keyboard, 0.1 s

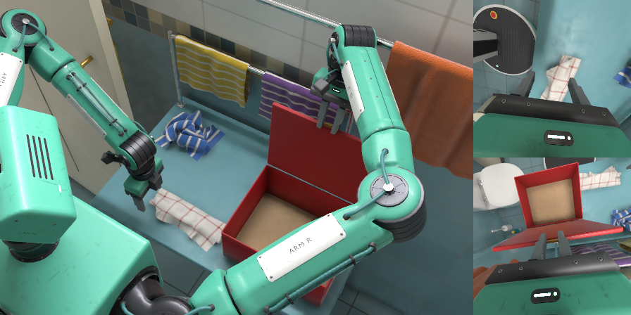R 192 936 742, -14 96 -23, -86 0 51, 24. L -253 1219 729, -1 100 0, 45 1 89, 70. Base. Camera 1328, -1 82 57, 100 1 0

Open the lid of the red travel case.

R> a2 r5 s4 k2 j1 x7
